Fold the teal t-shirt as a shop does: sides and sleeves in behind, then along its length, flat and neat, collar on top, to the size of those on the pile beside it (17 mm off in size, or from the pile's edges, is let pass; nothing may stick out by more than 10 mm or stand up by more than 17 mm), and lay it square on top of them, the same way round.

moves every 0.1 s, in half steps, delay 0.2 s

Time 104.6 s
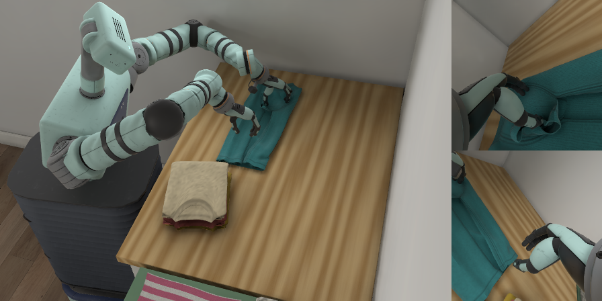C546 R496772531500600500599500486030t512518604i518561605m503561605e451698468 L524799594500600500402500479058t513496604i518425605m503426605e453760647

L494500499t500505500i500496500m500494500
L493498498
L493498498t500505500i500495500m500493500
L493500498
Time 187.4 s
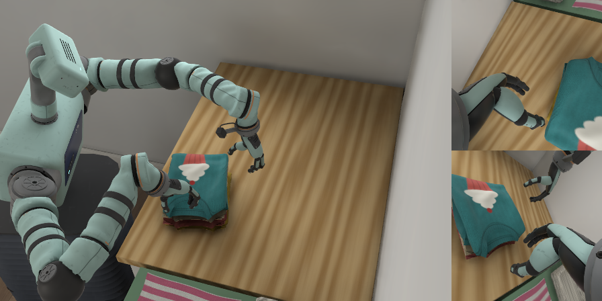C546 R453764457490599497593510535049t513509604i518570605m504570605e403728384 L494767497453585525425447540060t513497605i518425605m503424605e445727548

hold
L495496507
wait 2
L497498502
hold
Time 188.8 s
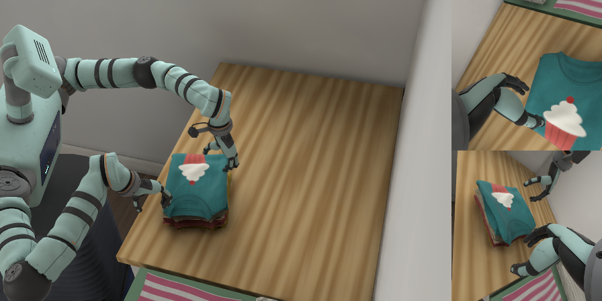C546 R432763458491599497593510535049t513509604i518570605m504570605e385727385 L473766498454585525425447541060t513497605i518425605m503424605e428727551

B465500500
B479500500
hold
hold
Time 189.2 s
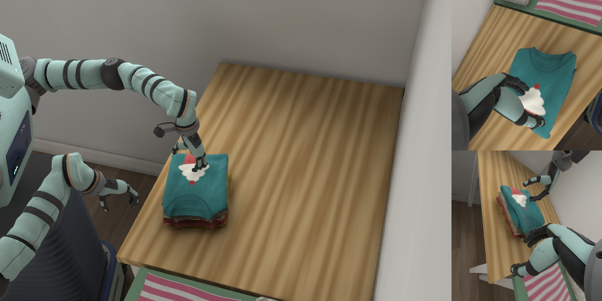C546 R413763459491600497593510535049t513509604i518570605m504570605e365728386 L454766499454585525425447541060t513497605i518425605m503424605e407727550

hold
hold
hold
hold
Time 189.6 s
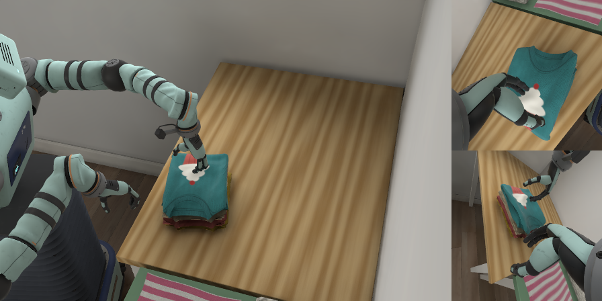C546 R415764459490599497593511535049t513509604i518570605m504570605e363728387 L455767499453585525426447541060t513497605i518425605m503424605e406727550

hold
hold
hold
hold
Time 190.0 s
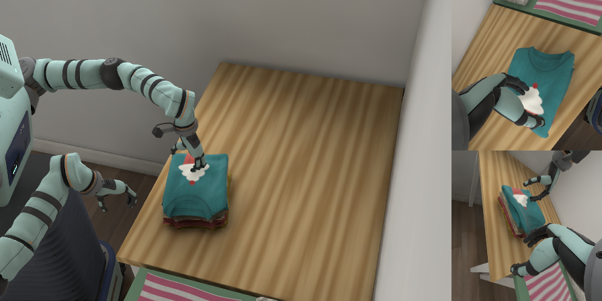C546 R413764459490599497593510535049t513509604i518570605m504570605e363728386 L454767499453585525425447541060t513497605i518425605m503424605e406727551

L493496503499504498500
L490496500496506495500i499501500
L489496499497510493500t500499500m500501500
L489496499495514491500i500501500m500502500
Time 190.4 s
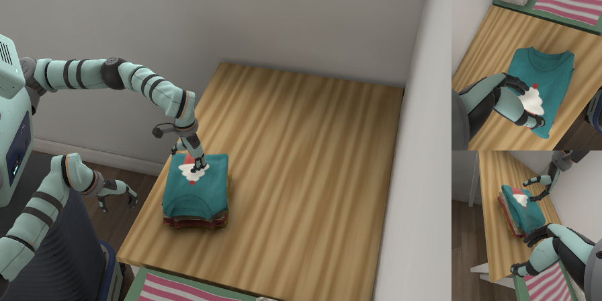C546 R413764459490599497593510535049t513509604i518570605m504570605e363728386 L454767499455585525426448542060t513497605i518425605m503424605e406727551

L486496496493518491500t500496500i500503500
L485496494493520491500t500498500i500501500m500502500
L485496494493520491500t500496500i500503500
L486496496493520491500t500501500i500501500m500501500
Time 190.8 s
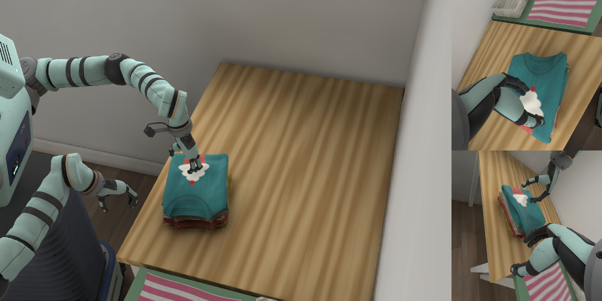C546 R414764459490599497593510535049t513509604i518570605m504570605e363728386 L452767498464589526428455553056t513495605i518427605m504426605e407728557

L486496496491520492500t500499500m500501500
L486496496491520492500
L486496496491520492500m500501500
L488496497491520492500t500499500i500501500m500502500
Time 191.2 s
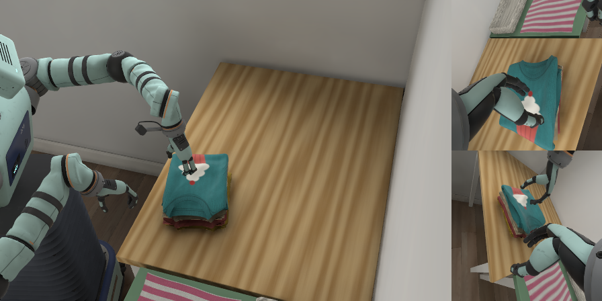C546 R414764459490599497593510535049t513509604i518570605m504570605e363728386 L449767496474593526434464566053t513494605i518428605m504427605e408729562

L488496497489522493500t500496500i500503500
L488496497489522493500t500498500i500502500
L489498496489520493500t500495500i500503500m500502500
L489498496491520495500t500501500i500501500m500501500
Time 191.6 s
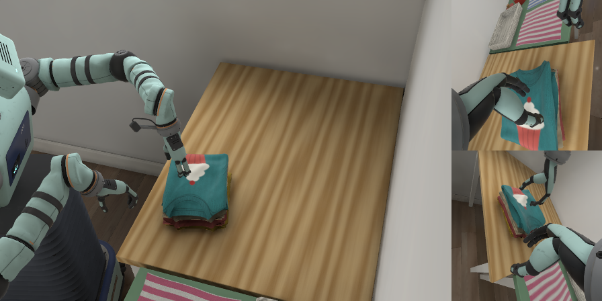C546 R414764459490599497593510535049t513509604i518570605m504570605e363728386 L448767495484596522444473579050t513492605i518430605m504429605e408732567

L488496497491522495500t500501500m500501500
L488498497489522496500t500500499i500501500
L489500496489522496500t500499500i501500500m500501500
L489502496489524496500i500501500m500502500
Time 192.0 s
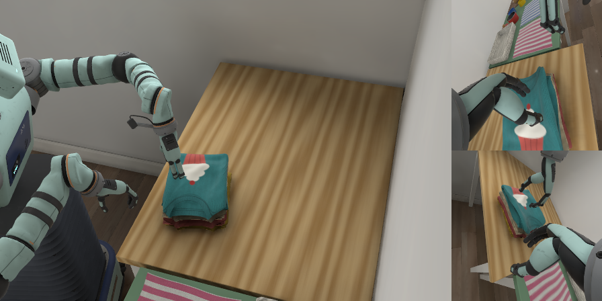C546 R414764459490599497593510535049t513509604i518570605m504570605e363728386 L446767493492598517457482589048t513491605i518431605m504430605e409736570

L489504496488524497500t500496500i500503500
L488508497488524497500t500498500i500501500m500502500
L489514499488524497500t500496500i500503500
L490516497488524497500t499500500i500501500
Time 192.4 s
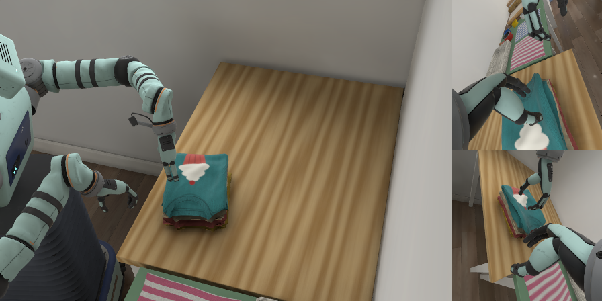C546 R414764459490599497593510535049t513509604i518570605m504570605e363728386 L444768492497600509474491596043t513488604i518433605m504432605e409742573

L493518498490522497500i499500500m500501500
L494522499494518499500t500501500i500499500
L494526499496514501500
L496528501498510501500
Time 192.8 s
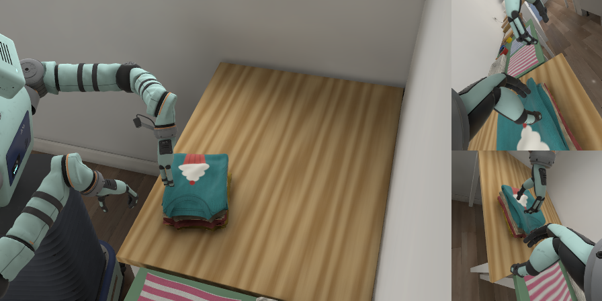C546 R414764459490599497593510535049t513509604i518570605m504570605e363728386 L443772491500600501491499600041t512488604i517434605m504433605e408749574

L497528502500506500500
L498528501
L498524501500502500500
L497516502
